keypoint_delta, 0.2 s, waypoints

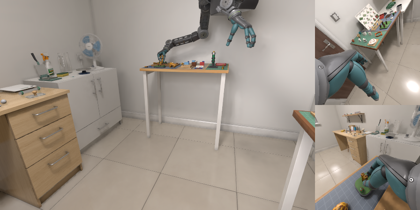R 40 177 1783, 8 82 -57, -99 2 -12, 2, tips 15 34 124, 16 59 126, 7 44 68, -10 42 60. L 412 24 925, -8 100 1, -58 -6 81, 96, tips 15 12 123, 21 -106 124, 4 -106 125, -13 -107 122. Base. Camera 1063, -1 34 94, 100 3 0

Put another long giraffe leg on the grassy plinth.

R499504499495500500504500501t501506498i501493498m500500500r500500500 L500500501 B500500500
